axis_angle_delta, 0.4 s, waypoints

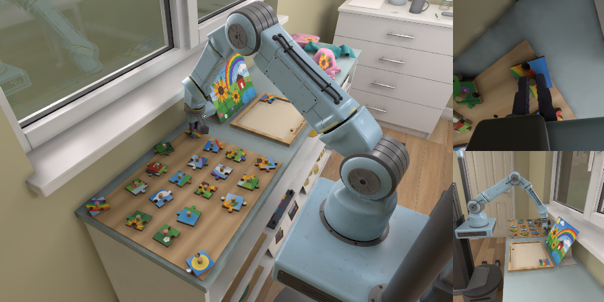R 658 -144 839, 22 -9 -97, -37 -93 0, 11. Base. Camera 72 604 1504, 40 -67 -63, -86 -51 0

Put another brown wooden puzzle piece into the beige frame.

position: -0.2 0.1 0.8; gripper: 0.7
base: 0.0 0.0 0.0
